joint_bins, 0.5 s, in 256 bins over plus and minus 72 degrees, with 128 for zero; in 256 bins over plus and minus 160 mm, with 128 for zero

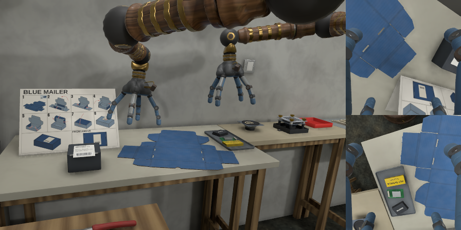R joints 39 94 -99 99 98 -86 40, 668 -171 254, -13 -3 -99, 94 32 -14, 195, tips 0 -110 179, 109 0 179, 0 109 179, -109 0 179. L joints 26 83 -98 61 85 -91 5, 820 242 164, -13 16 -98, -84 50 19, 195, tips 0 110 179, 110 0 179, 0 -110 179, -110 0 179. Torso joints 450. Base. Camera -192 643 457, 84 -49 -24, -50 -87 5

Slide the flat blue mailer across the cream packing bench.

125 121 122 130 124 133 170 255 128 128 128 128 128 128 128 128 128 128 128 128 127 125 127 126 126 130 127 255 128 128 128 128 128 128 128 128 128 128 128 128 128 128 128 128
